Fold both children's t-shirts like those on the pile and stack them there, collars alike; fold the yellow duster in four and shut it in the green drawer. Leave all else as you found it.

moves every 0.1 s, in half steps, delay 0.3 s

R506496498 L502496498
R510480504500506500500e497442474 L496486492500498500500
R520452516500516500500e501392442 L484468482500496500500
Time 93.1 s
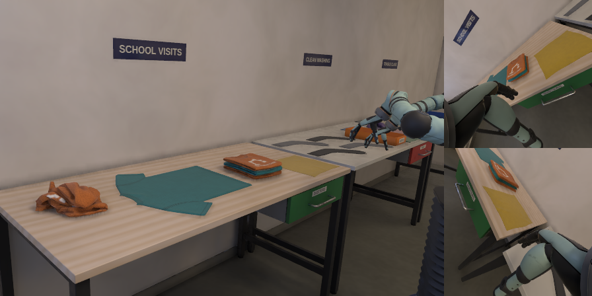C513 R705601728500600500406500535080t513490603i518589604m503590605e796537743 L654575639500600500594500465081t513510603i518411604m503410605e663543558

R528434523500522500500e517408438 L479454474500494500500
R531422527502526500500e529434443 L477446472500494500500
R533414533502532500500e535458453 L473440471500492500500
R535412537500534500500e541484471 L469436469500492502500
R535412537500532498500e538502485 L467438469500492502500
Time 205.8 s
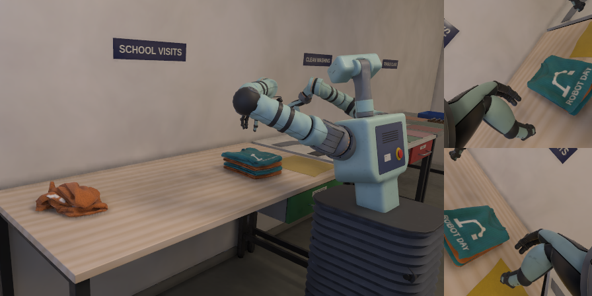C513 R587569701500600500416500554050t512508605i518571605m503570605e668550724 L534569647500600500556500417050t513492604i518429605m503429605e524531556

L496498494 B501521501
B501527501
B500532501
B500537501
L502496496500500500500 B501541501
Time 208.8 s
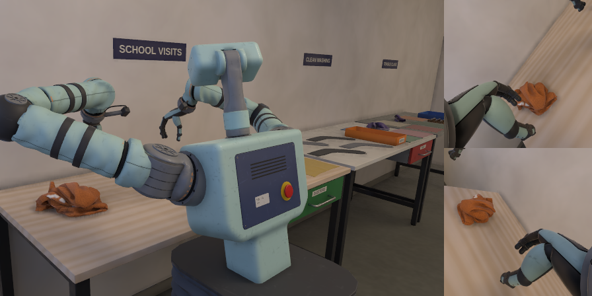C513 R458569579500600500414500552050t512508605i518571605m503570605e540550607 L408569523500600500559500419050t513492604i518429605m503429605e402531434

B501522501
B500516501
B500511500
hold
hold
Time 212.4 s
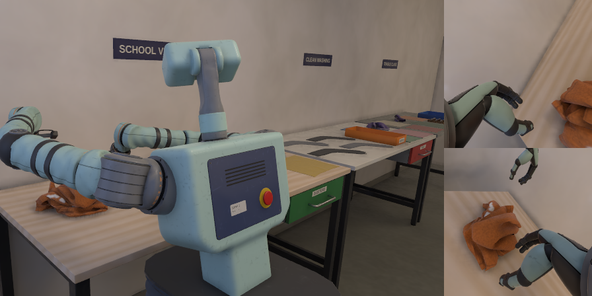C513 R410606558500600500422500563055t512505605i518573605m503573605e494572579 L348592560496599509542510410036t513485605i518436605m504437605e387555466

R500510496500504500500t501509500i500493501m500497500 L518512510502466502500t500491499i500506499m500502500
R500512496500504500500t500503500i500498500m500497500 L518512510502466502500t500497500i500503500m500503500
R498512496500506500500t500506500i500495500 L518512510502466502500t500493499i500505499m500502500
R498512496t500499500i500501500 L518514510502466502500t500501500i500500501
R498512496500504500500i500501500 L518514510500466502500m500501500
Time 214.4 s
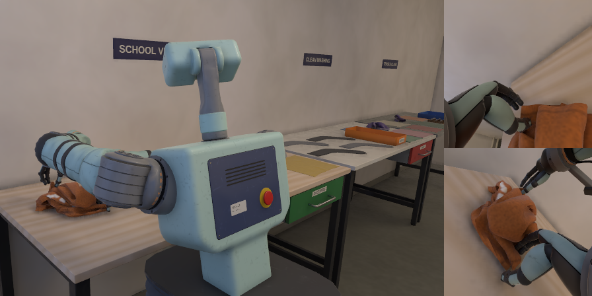C513 R406628556500600500429500571046t513510605i518569605m503569605e490583574 L358614568486599505594515468026t513480604i518442605m504441605e399560485

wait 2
Rt500505500i500495500m500495500 L500494498t500506500i500493500m500494500
Lt500511500i500489500m500489500
Ri500495500m500495500 L500494498
R502500498t500504500i500495500m500495500 L500492500
Rt500504500i500495500m500495500 L500492500
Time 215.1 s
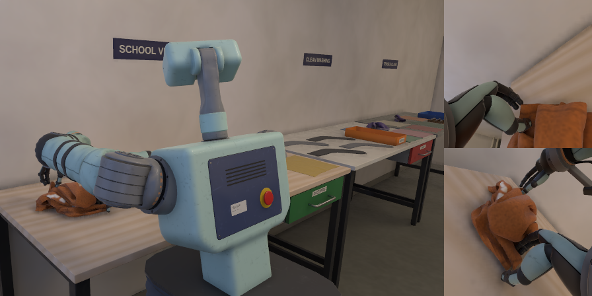C513 R406628556500600500429500571040t513513605i518567605m503566605e491584574 L357613568486599505593515468036t513484604i518436605m504436605e399560485

Rt500504500m500495500 L500494498
Rt500505500i500495500m500495500 L500492498
Rt500505500m500495500 L498492498
Rt500505500i500496500m500495500
R504502498t500505500i500495500m500495500 L500494496
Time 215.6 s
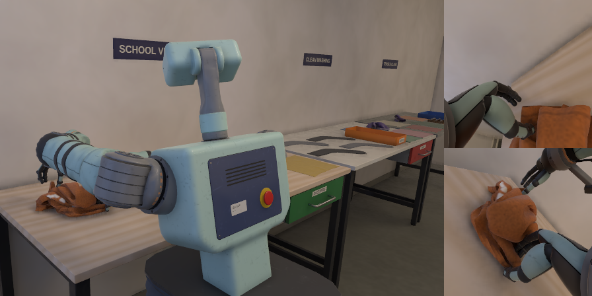C513 R406628556500600500429499571029t513519605i518562605m503559605e490584574 L357612568486599505593515468048t513491604i518431605m504430605e400560485

Rt500505500m500495500 L500492498
Rt500505500i500495500m500494500 L500492498
R502502498t499505500i500495500m500494500 L500494498500498502500
Rt499505500i500495500m500494500 L498494498
Rt500505500i500495500m500494500 L498494498
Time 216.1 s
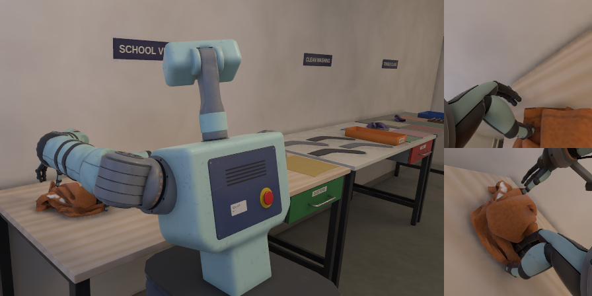C513 R406628556499600500429499571016t513526605i518558605m503551606e491584574 L356612568486599505594515468048t513491604i518431605m504430605e400560485

Rt500506500i500495500m500494500 L500492498
Rt500506500i500495500m500494500
Rt500506500i500494500m500494500
Rt500507499i500494500m500495499
Rt500508498i500498499m500497498
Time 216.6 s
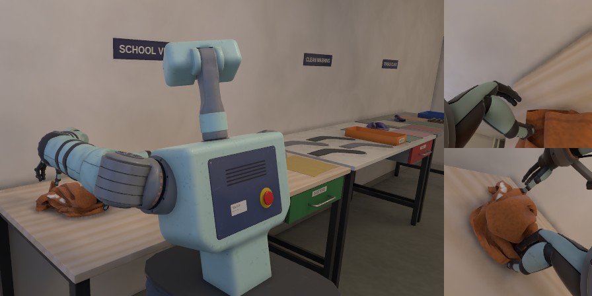C513 R406627556499600500429499571004t513532605i518553606m503543606e490584574 L355611569485599505594515469048t513491604i518431605m504430605e401559486

Rt501513496i500493498m501494497
Rt501519493i499489496m501491496
Rt502523491i499485495m502489495
L500496496
hold
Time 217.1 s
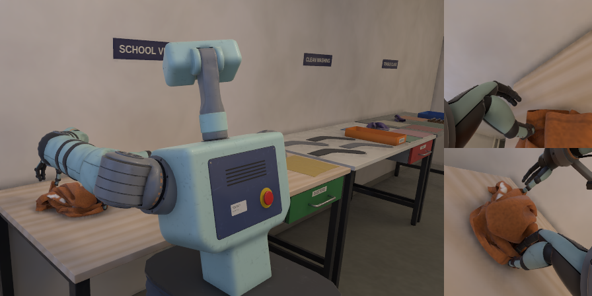C513 R406627556499600500429499571000t513535605i518550606m503542607e490584574 L355611569485599504594515469048t513491604i518431605m504430605e401559486

Rt501521491 L502498496
hold
hold
L502504498
L504512500
L506514502
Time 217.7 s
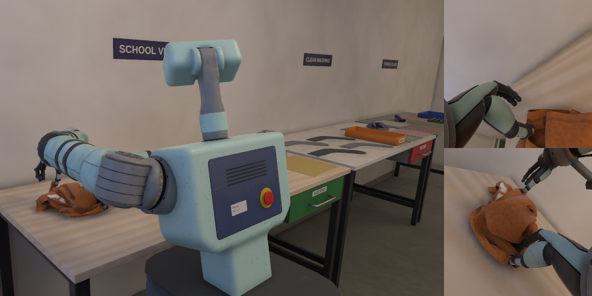C513 R406627556500600500429499571000t514537605i518550606m502540607e490584574 L355611568485599504594515468048t513491604i518431605m504430605e400559486

L506512502t500496500i500503500m500503500
L506506498t500494500i500505500m500505500
Li500505500
L504498496t500496500i500505500m500505500
Lt500496500i500504500m500505500
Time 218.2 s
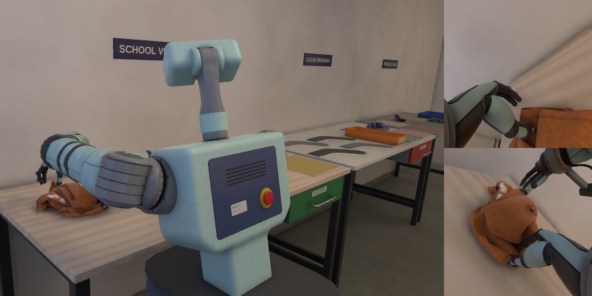C513 R406627556500600500429499571000t514537605i518550606m502540607e490584574 L356614569485599504594515468043t513488604i518433605m504432605e401562487

L504498496i500504500m500505500
Lt500496500i500504500m500505500
L504498498t500496500i500504500m500505500
L504498498t500496500i500504500m500504500
L504498496t500496500i500504500m500505500
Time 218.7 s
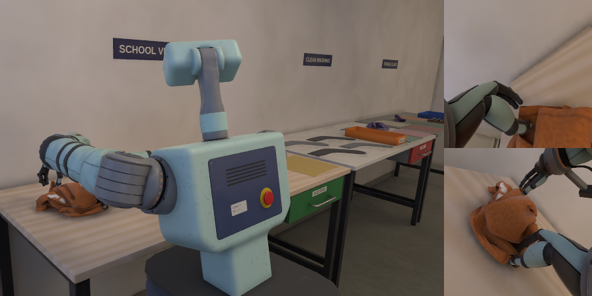C513 R406627556500600500429499571000t514537605i518550606m502540607e490584574 L356615569485599504594515469030t513482604i518440605m504440605e401562486

L504496496t500496500i500504500m500505500
L504496496t500496500i500504500m500505500
L506498496t500496500i500504500m500505500
Lt500496500i500504500m500505500
Lt500496500i500504500m500505500
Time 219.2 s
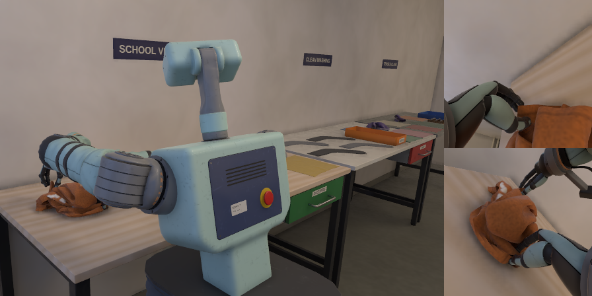C513 R406627556500600500429499571000t514537605i518550606m502540607e490584574 L357615569485599504594515469019t513477604i518445605m504446605e401562486

L504498498t500496500i500504500m500505500
Lt500495500i500504500m500505500
L504496496t500495500i500504500m500505500
L504496496t500495500i500505500m500505500
Lt500495500i500505500m500505500
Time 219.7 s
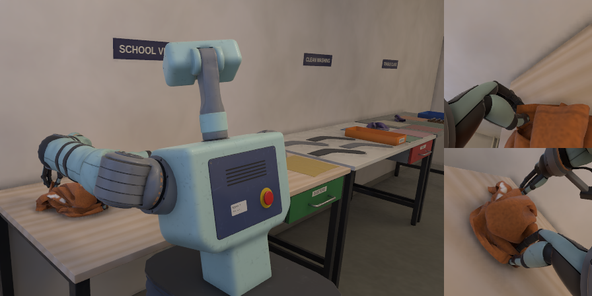C513 R406627556500600500429499571000t514537605i518550606m502540607e490584574 L358615569485599505594515469006t513471605i518452605m504454605e401561486

Lt499495500i500505500m500505500
Lt499494500i500506499
Lt500492499i500506498
Lt500493499i499504499
Lt501486495i499508497m500506497
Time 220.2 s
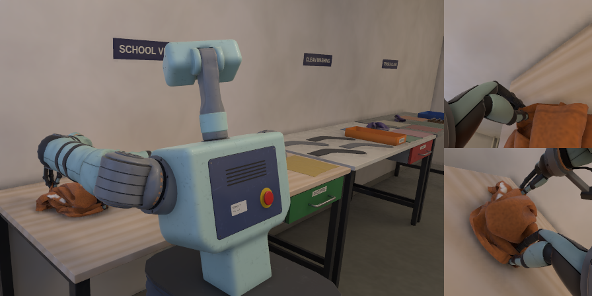C513 R406627556500600500429499571000t514537605i518550606m502540607e490584574 L358615568485599504594515469000t513468606i518456606m503459607e400561486

Lt502478492i498514494m501509495
Lt502474490i498517493m501510495
Lm501509495
Lt503475490
hold
hold
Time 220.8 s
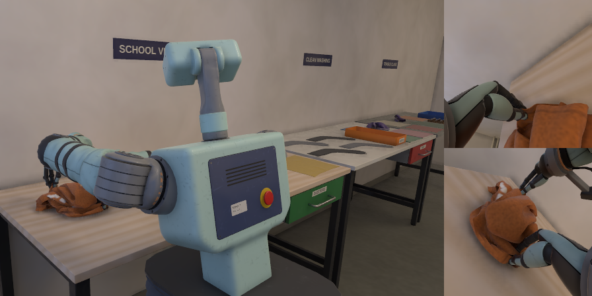C513 R406627556500600500429499571000t514537605i518550606m502540607e490584574 L358615568485599504594515469000t512467606i516457606m506459607e400561486

R506498500 L502490494500502498500
R512492504 L504478490500504498500
R516486506 L506470490500506498500e490480490
R518480506500498500500 L506468490500506496500
R516480508 L506468488500504496500
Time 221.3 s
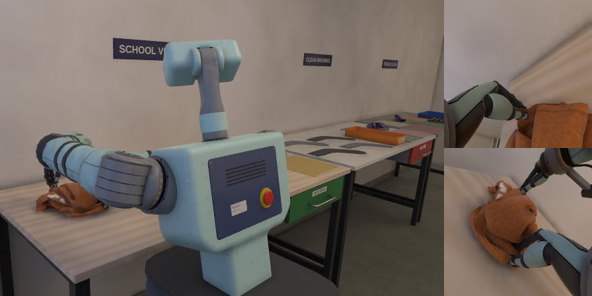C513 R407627557500600500429500571000t514537605i518550606m502540607e491583574 L358613568486599505593515467000t513467606i517457606m507459607e399560484

R516480508 L506468488500504498500
R520468514498498498500 L510462488498508498500
R526454525 L516454484498510496500
R529446531500496500500 L520450480498512496500
R529442533 L520448480498512498500
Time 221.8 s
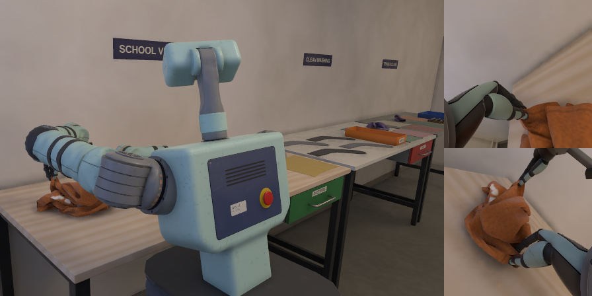C513 R412621560500600500428500570000t514537605i518550606m502540607e495581579 L359604565489599505591512461000t513467606i517457606m507459607e395554479

R527442533500496500500 L518450480498512496500
R527444531500496498500 L518450482498514496500
R529444531500496498500 L518448482498514496500
R529444533500496500500 L518450480498512496500e496472482
R529444531500496500500 L520448482498512498500
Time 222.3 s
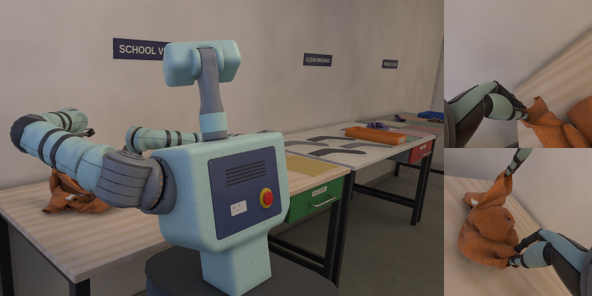C513 R419606569500600500426500567000t514537605i518550606m502540607e504573586 L365591561492600505586509451000t513467606i517457606m507459607e391546471

R529442531500496500500 L520448482498512498500
R529444531500496498500 L518448482498512496500
R527444531500496498500 L518448482498514496500
R523436528500496500500 L518448482498512498500
R519428526 L520444484498510498500
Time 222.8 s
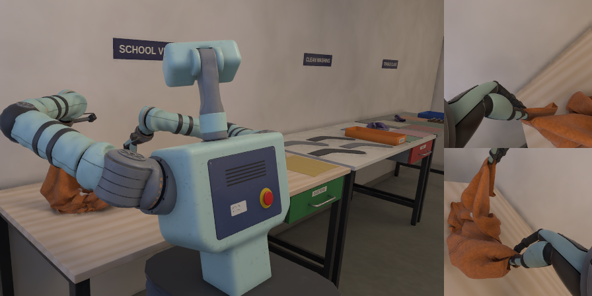C513 R427591578500600500423500564000t514537605i518550606m502540607e513564590 L370577556495600504580506440000t513467606i517457606m507459607e390538465

R517424526 L522442488498508498500
R518424524 L522442488498508498500
R518424524 L522440488498508498500
R518424524 L522442486498508498500
R518422524 L522442486498508498500
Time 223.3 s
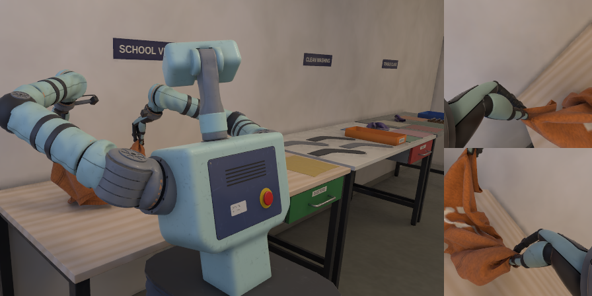C513 R432574586500600500422500562000t514537605i518550606m502539607e518556592 L375564553497600503574504433000t513467606i517457606m507459607e390533461

R516422524 L522442486498510498500
R516424522 L522442488498508498500
R518424522 L522440488498508498500
R518424524 L522442486498508498500
R518424524 L522442486498508498500
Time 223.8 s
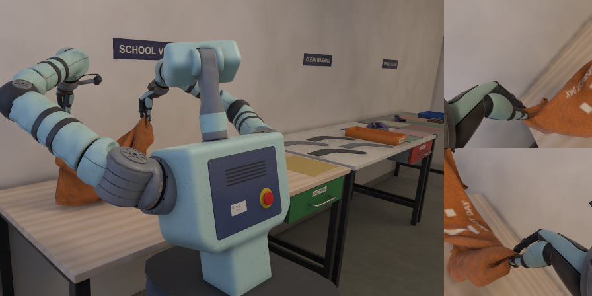C513 R437551594500600499422501562000t514537605i518550606m502539607e520543590 L381547550499600501568501427000t513467606i517457606m507459607e394525460

R512446514 L516458490500506500500
R506478504
hold
R500498498
hold
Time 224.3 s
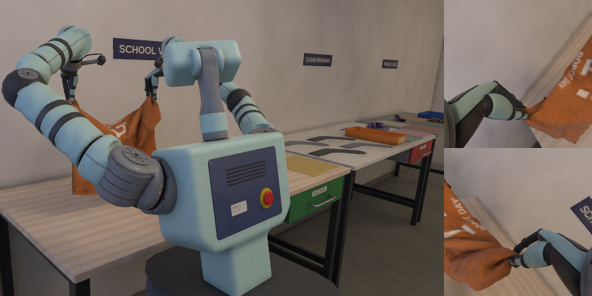C513 R440537599500600499422501562000t514537605i518550606m502539607e519535588 L385536547500600500564500423000t513467606i517457606m507459607e396520460

hold
hold
R502494494
hold
hold
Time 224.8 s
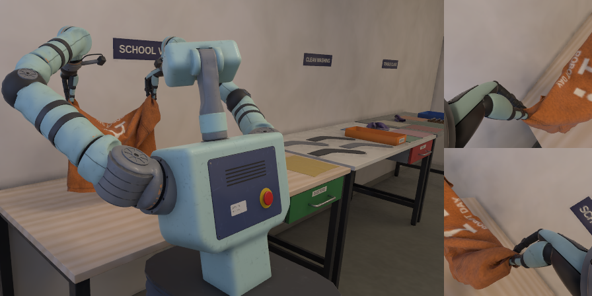C513 R440537599500600500422500562000t514537605i518550606m502539607e519535588 L385536548500600500564500423000t513467606i517457606m507459607e396520460

L502496498
R502496496
hold
hold
hold
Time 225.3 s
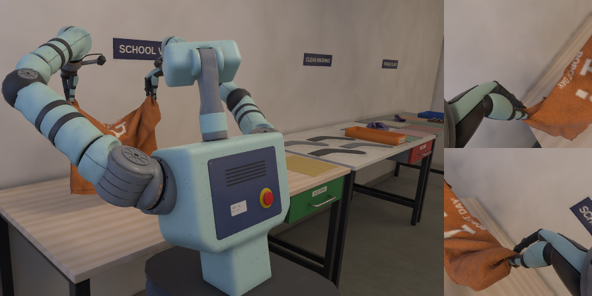C513 R440536599500600500422500562000t514537605i518550606m502539607e519535588 L385536548500600500564500423000t513467606i517457606m507459607e396520460

hold
hold
hold
hold
hold
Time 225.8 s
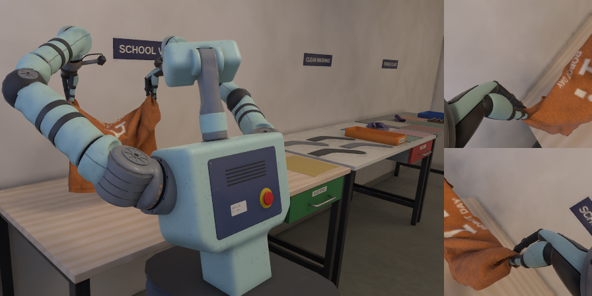C513 R440536599500600500422500562000t514537605i518550606m502539607e519534588 L385536548500600500564500423000t513467606i517457606m507459607e396520460

hold
hold
hold
hold
hold
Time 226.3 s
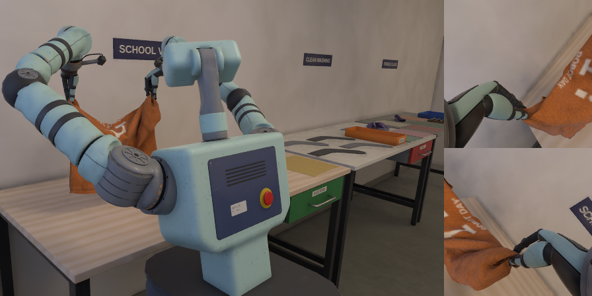C513 R440536599500600500422500562000t514537605i518550606m502539607e519534588 L385536548500600500564500423000t513467606i517457606m507459607e396520460

hold
hold
hold
hold
hold
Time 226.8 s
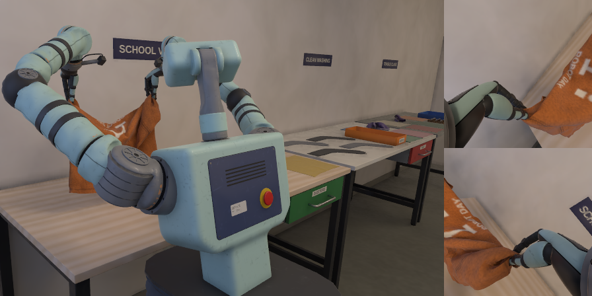C513 R440536599500600500422500562000t514537605i518550606m502539607e519534588 L385536548500600500564500423000t513467606i517457606m507459607e396520460

hold
hold
hold
hold
hold
R514488508500494500500 L490488488500506500500
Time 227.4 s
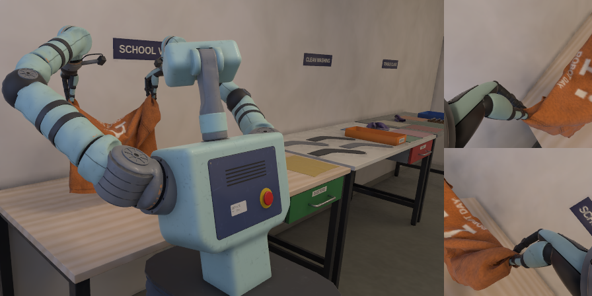C513 R440536599500600500422500562000t514537605i518550606m502539607e519534588 L385536548500600500564500423000t513467606i517457606m507459607e396520460

R526478521500488500500 L480480480500510500500
R530476523500486500500 L478476476500510500500
R530476523500484500500 L478476476500510500500
R532474523500484500500 L478476478500510500500
R532476525502486500500 L478476478500510500500
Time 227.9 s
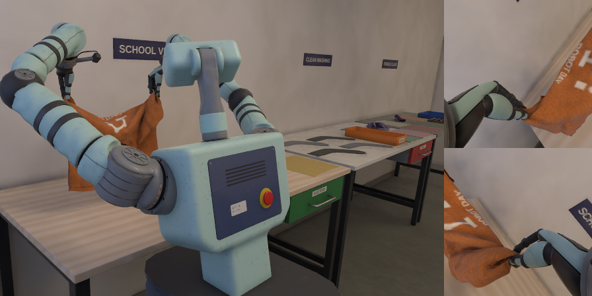C513 R443534602500600500418500558000t514537605i518550606m502539606e521534588 L382533545500600500560500420000t513467606i517457606m507459607e396520459

R530476523502486500500 L478478476500510500500
R528476523500484500500 L478476476500510500500
R530474523500484500500 L478476476500510502500
R530476523500488500500 L478478478500510502500
R520484512502492500500i498485494 L486486484
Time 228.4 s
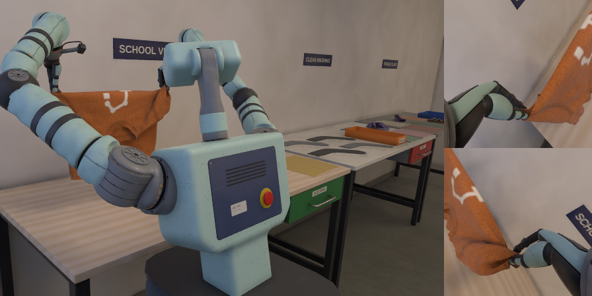C513 R452527610500600500410500543000t514538605i518550606m502539606e525533588 L375527539501600500551500414000t513467606i517457606m507459607e394520455

R508494504502498500500
Rm502494496 L496498494
hold
hold
hold
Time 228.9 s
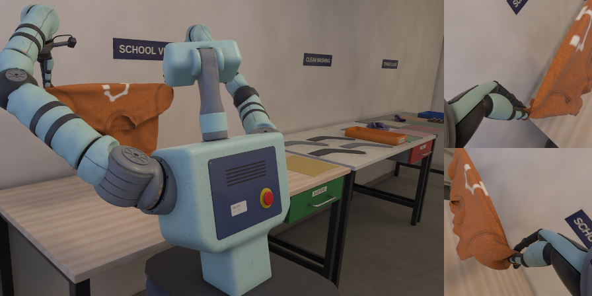C513 R455524613499600500407500537000t515540604i518553607m503536605e525532588 L373524536500600500547500412000t514467606i517457606m507459607e394520454

hold
hold
hold
hold
hold
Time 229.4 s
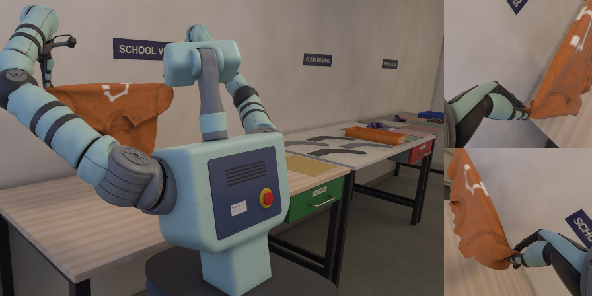C513 R455524613499600500407500537000t515541604i518553607m503536605e525532588 L373524537500600500547500412000t514467606i517457606m507459607e394520454

hold
hold
R510510494 L508512486
R516524486e520530512 L520526478
R516528482 L524530476
R516528484 L524528478
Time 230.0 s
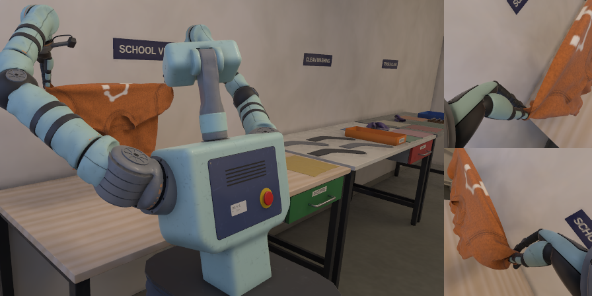C513 R455525613499600500407500537000t515541604i518553607m503536605e527533589 L373525536500600500547500412000t514467606i517457606m507459607e393521453

R516530484500502498500 L524530478
R516530486 L524530478
R514528484 L526528479498500500500
R512528486 L522530482
R502534500 L504536496e494510494
